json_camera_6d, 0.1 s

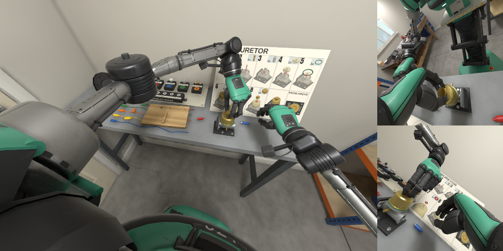R 279 -31 485, -1 -3 100, -7 -100 -3, 8, tips 15 35 124, 21 58 125, 4 58 125, -12 59 122, -28 61 110. L 165 -54 506, 4 65 76, -32 -71 63, 19, tips 16 -29 124, 24 -63 125, 6 -63 125, -10 -43 56, -22 -41 51. Base. Head 21 45. Camera 467, -3 -64 -77
{"right": {"position": [0.279, -0.031, 0.485], "rotation": [-0.997, 0.072, -0.006, -0.071, -0.997, -0.028], "gripper": 0.008, "thumb": [0.015, 0.035, 0.124], "index": [0.021, 0.058, 0.125], "middle": [0.004, 0.058, 0.125], "ring": [-0.012, 0.059, 0.122], "little": [-0.028, 0.061, 0.110]}, "left": {"position": [0.165, -0.054, 0.506], "rotation": [-0.948, 0.268, -0.172, -0.315, -0.714, 0.625], "gripper": 0.019, "thumb": [0.016, -0.029, 0.124], "index": [0.024, -0.063, 0.125], "middle": [0.006, -0.063, 0.125], "ring": [-0.010, -0.043, 0.056], "little": [-0.022, -0.041, 0.051]}, "base": [0.000, 0.000, 0.000], "head": [0.375, 0.790]}

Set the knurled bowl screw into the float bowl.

{"right": {"position": [0.278, -0.031, 0.485], "rotation": [-0.997, 0.072, -0.006, -0.072, -0.997, -0.028], "gripper": 0.008, "thumb": [0.015, 0.036, 0.125], "index": [0.021, 0.058, 0.125], "middle": [0.004, 0.058, 0.125], "ring": [-0.012, 0.059, 0.122], "little": [-0.028, 0.061, 0.110]}, "left": {"position": [0.163, -0.055, 0.506], "rotation": [-0.887, 0.375, -0.269, -0.459, -0.659, 0.596], "gripper": 0.021, "thumb": [0.016, -0.029, 0.124], "index": [0.024, -0.065, 0.125], "middle": [0.006, -0.064, 0.125], "ring": [-0.010, -0.043, 0.056], "little": [-0.022, -0.041, 0.051]}, "base": [0.000, 0.000, 0.000], "head": [0.374, 0.790]}
